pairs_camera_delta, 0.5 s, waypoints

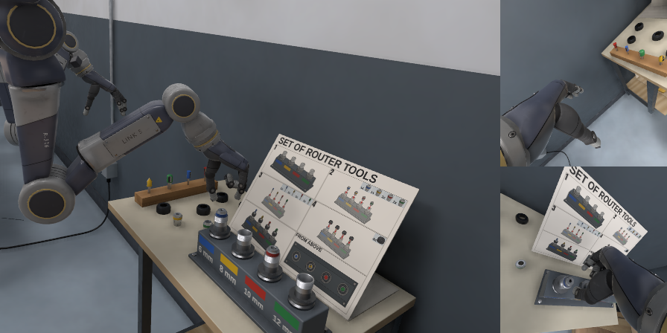R -54 63 852, -10 94 32, 93 -2 36, 25, tips 15 19 124, 15 75 125, 6 44 74, -10 40 66, -22 39 60. L -486 -182 1267, -11 94 34, -89 6 -46, 96, tips 15 12 123, 21 -106 124, 4 -106 125, -13 -107 122, -28 -104 102. Base. Camera 529, 11 -93 -34

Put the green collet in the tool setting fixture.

R: position x=-53 y=-8 z=+68 rotation rx=+22.3 ry=+23.1 rz=+12.2 grip=+1 thumb thumb_x=+0 thumb_y=+0 thumb_z=+0 index index_x=+0 index_y=-1 index_z=+0 middle middle_x=+0 middle_y=+0 middle_z=+0 ring ring_x=+0 ring_y=+0 ring_z=+0 little little_x=+0 little_y=+0 little_z=+0 | L: position x=+0 y=+0 z=+0 rotation rx=+0.0 ry=+0.0 rz=+0.0 | base forward=+0 left=+0 turn_left=+0.0
